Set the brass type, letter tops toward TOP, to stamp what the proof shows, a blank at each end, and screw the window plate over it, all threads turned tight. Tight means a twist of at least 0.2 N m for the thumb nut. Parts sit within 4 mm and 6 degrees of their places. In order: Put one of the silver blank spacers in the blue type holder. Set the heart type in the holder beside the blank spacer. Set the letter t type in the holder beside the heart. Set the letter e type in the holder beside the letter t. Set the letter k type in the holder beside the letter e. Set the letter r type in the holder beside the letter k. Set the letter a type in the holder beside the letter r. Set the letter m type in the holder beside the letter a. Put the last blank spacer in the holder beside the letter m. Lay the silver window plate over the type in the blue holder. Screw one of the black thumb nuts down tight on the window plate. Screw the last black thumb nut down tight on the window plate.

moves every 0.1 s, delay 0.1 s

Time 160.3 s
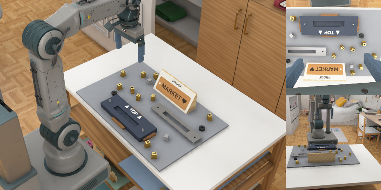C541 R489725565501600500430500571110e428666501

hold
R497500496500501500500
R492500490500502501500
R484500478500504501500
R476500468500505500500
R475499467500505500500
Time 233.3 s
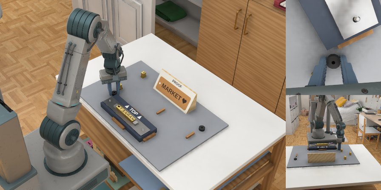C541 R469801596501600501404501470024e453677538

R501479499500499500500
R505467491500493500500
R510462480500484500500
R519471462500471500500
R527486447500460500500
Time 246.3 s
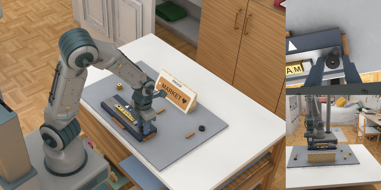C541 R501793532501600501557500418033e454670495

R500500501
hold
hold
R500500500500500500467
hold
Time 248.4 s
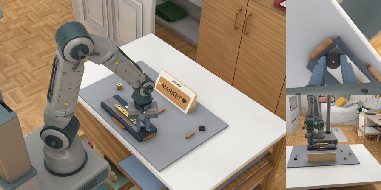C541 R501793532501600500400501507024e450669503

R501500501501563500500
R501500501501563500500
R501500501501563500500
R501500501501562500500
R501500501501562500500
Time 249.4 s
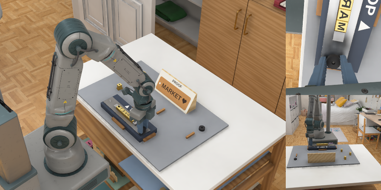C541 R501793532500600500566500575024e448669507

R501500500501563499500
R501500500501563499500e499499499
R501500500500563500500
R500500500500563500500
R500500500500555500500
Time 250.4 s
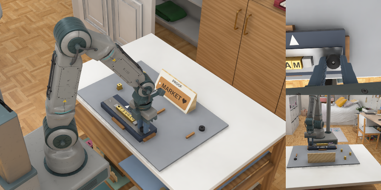C541 R501794532501600501565500424024e448669508

R500500500500509500500
R500500500500509500500
R500500500500509500500
R500500500500510500500
R500500500501510500500
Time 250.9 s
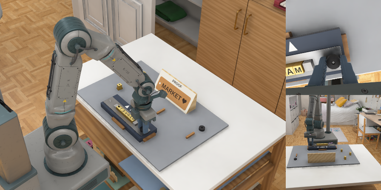C541 R501794532501600500552500415024e448669509

R500500500501509500500e493501516
R500500500500509500500e493501517
R500500500500510500500e493501519
R500500500500512500500e493502521
R500500500500514501500e492503524
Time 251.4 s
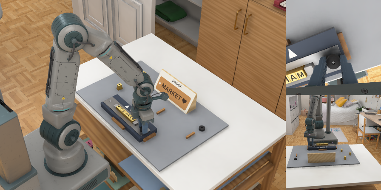C541 R501794532501600501537500407024e444669516

R500500500500515501500e491505526
R500500500500516500500e491505527
R500500501500512500500e493504521
hold
hold
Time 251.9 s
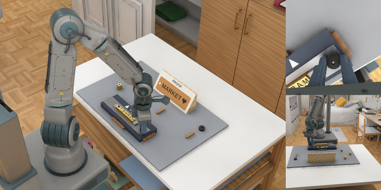C541 R501794532501600500512500401024e440671528

hold
R500500500500500500510
R500500500500500500509
hold
hold
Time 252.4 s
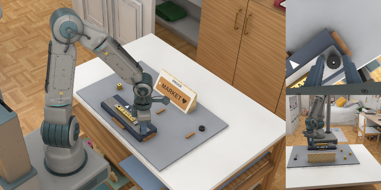C541 R501793532501600500511500401033e440671528

R500500500500494500500e499500502
R500500500500478500500e499500501
R500500500500461500500
R500500500500448499500
R500500500500441499500
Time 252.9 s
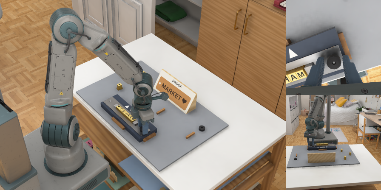C541 R501794532501600501547500412033e440671528

R500500500500438499500
R500500500500437500500
R500500499500437500500
R500499500500437500500
R500499500500437499500
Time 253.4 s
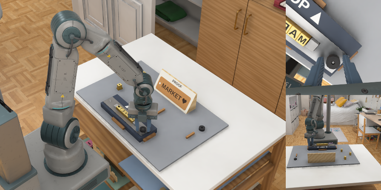C541 R501794532501600501600499503033e443670520

R500500500500437499500
R500500500499438499500
R500500500499438499500
R500500500500437500500
R500500500500437500500
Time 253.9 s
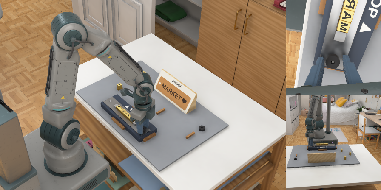C541 R501793532501600501542499591033e444669517

R500500500500437500500
R500500500500437499500
R500500499499437499500
R500500500499437499500
R500500500500437500500
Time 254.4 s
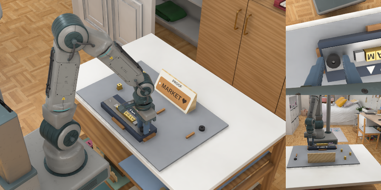C541 R501793532501600501445500584033e445669514

R500500500500437500500
R500500500500438499500
R500500500500438499500
R500500500499437499500
R501500500499437499500
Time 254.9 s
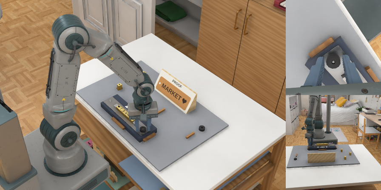C541 R501794532501600501403501477033e446669513

R500500500500437500500
R500500500500437500500
R500500500500437499500
R500500500500443499500
R500499500500462500500
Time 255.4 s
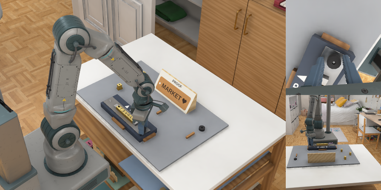C541 R501794532501600501478501402033e446669511

R500500500500480500500
R500500500500489500500
R500500500500491500500
R500500500500491500500
R500500500500490500500
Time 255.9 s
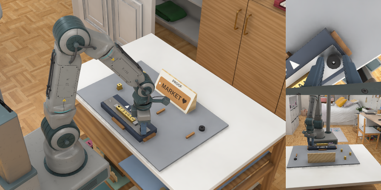C541 R501794532501600501511501401033e447669511

R500500500500490500500
R500500500500491500500
R500500500500491500500e504500491
R500500499500490500500
R501500499500490500500e507500483
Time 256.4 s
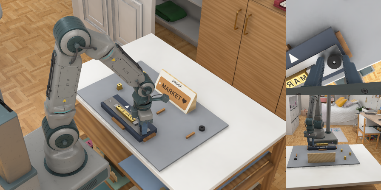C541 R501794533501600501528501404033e447669510

R500500500500490500500e507501483
R500500500500489500500e508501481
R500500500500487500500e509502479
R500500500500486500500e511503477
R500500500500485500500e511504476
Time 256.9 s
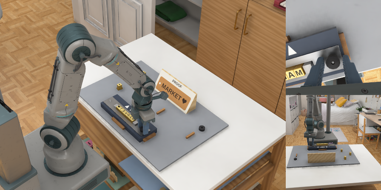C541 R501794532501600501547500412033e451669500

R500499500500486500500e510504477
R500500501500491500500
R500500501
hold
hold
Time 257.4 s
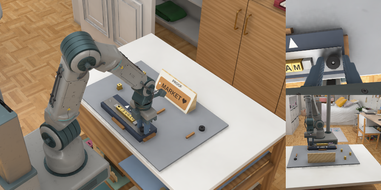C541 R501794532501600501561500421033e455671492

R500500500500500500467
R500500500
hold
hold
R500500500500505500500e500500498
R500500500500520500500e500500498
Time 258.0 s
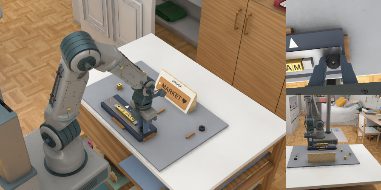C541 R501794532501600501561500421024e455671492

R500500500500537500500
R500500500500551500500
R500500500500559500500
R500500500501562500500
R500500500501563500500
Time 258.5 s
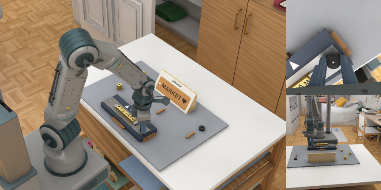C541 R501794532501600500497500400024e453670496

R500500500501563500500
R500500500501563500500
R500500501501563500500
R500500501501563500500
R500500501501563500500
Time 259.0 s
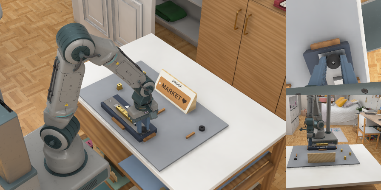C541 R501794532501600500409501459024e451669501

R500500501501563500500
R500500501501563500500
R501500501501562501500
R501500501501562501500
R501500501501563500500
